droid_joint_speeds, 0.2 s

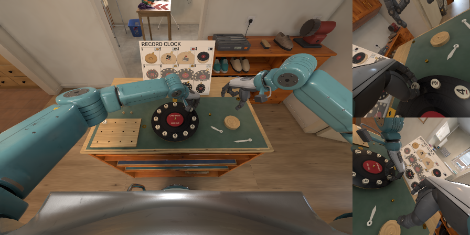R joints 49 57 -40 119 62 -73 18, 472 -234 176, 0 0 -100, 86 51 1, 47, tips 15 5 124, 15 89 124, 6 43 74. L joints 74 8 -87 75 56 -50 24, 521 -80 68, 0 0 -100, -65 76 0, 15, tips 14 -30 124, 24 -60 125, 6 -60 126. Torso joints 365. Base. Head 0 55. Camera 121 0 550, 57 0 -82, 0 -100 0

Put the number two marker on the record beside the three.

[0.00, 0.00, 0.00, 0.00, 0.00, 0.00, 0.00, 0.51, 0.000, 0.000, 0.000, 0.000, 0.000, 0.000, 0.000, 0.000, 0.000, -0.01, -0.04, -0.05, -0.04, -0.06, 0.00, -0.05, 1.00, 0.000, 0.000, 0.000, 0.000, 0.000, 0.000, 0.000, 0.000, 0.000, 0.000, 0.000, 0.000, 0.00, 0.00, 0.00]
